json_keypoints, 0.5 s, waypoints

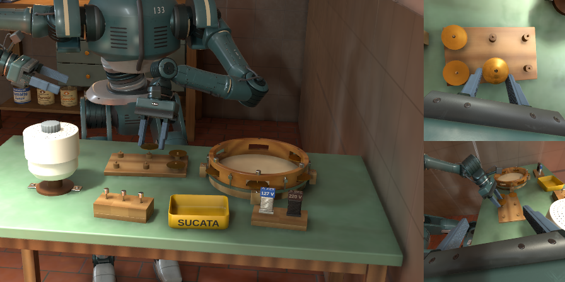R 367 -251 210, 20 91 -37, 98 -21 3, 110. L 434 -19 48, 36 -23 -90, -52 -85 1, 48. Base. Camera 1875 -269 612, -90 26 -35, 27 96 3
{"right": {"points": [342.4, -360.0, 254.1, 303.5, -237.5, 208.2, 430.6, -264.8, 211.8]}, "left": {"points": [390.2, 8.8, 156.3, 415.9, -48.3, 48.4, 451.4, 9.6, 47.6]}, "base": [0.0, 0.0, 0.000]}

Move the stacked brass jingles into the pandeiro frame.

{"right": {"points": [342.0, -359.6, 254.4, 303.1, -237.1, 208.5, 430.1, -264.3, 212.2]}, "left": {"points": [366.8, 104.7, 192.3, 393.3, 49.2, 84.3, 427.0, 104.6, 83.5]}, "base": [-0.1, 0.1, 0.000]}
